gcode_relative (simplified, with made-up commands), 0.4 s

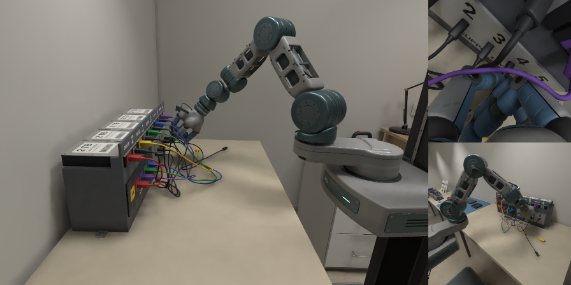R 646 -344 95, 66 -8 -75, -13 -99 0, 0, tips 0 -3 154, -22 0 95, 0 11 155, 16 0 125. Base. Camera 575 664 434, -9 -94 -33, -100 8 3

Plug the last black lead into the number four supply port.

G91 G1 X-0.4 Y-1.0 Z-0.9
M100 (thumb) 0.0 -14.7 9.1
M100 (middle) 0.0 13.2 7.8
M100 (base) -0.3 0.0 0.0
